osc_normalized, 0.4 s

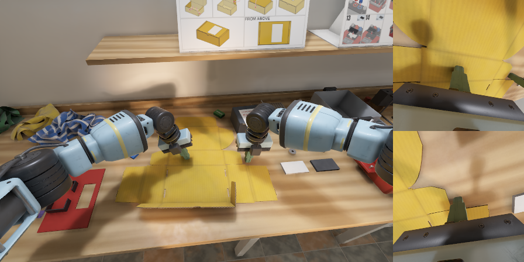R 563 -198 12, 0 -1 -100, 1 -100 1, 0. L 575 39 15, 3 -36 -93, 4 -93 36, 0. Base. Head 0 46. Camera 165 0 569, 70 0 -71, 0 -100 0

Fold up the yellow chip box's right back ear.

[0.005, 0.048, -0.003, 0.000, 0.000, 0.000, 1.00, 0.000, 0.001, 0.006, 0.000, 0.000, 0.000, 1.00, 0.000, 0.000, 0.000, 0.000, 0.000]
